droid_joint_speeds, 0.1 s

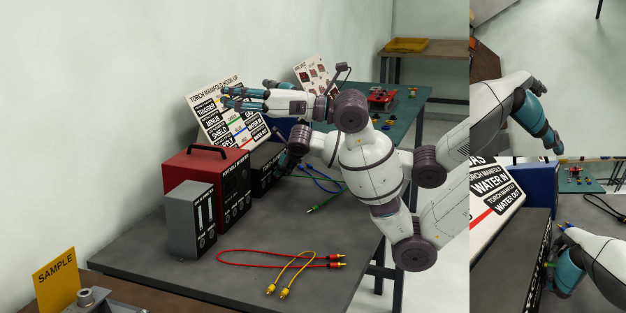R joints 51 10 -21 74 -15 -91 120, 887 -252 35, 54 11 -84, -8 -98 -18, 1, tips 22 42 132, 28 71 135, 9 56 78. L joints 45 -3 20 133 -2 -65 80, 692 375 548, 95 -31 10, -31 -95 -2, 119, tips 21 14 152, 30 -130 154, 6 -130 154. Torso joints 538. Base. Camera 113 1555 881, 44 -82 -36, -89 -45 -4

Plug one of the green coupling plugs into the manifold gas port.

[0.00, 0.00, 0.01, 0.00, 0.00, 0.00, -0.01, 0.99, 0.000, 0.000, 0.000, 0.000, 0.000, 0.000, 0.000, 0.000, 0.000, 0.00, 0.00, -0.01, -0.01, -0.01, 0.01, 0.00, 0.00, 0.000, 0.000, 0.000, 0.000, 0.000, 0.000, 0.000, 0.000, 0.000, -0.001, 0.000, 0.000, 0.00]
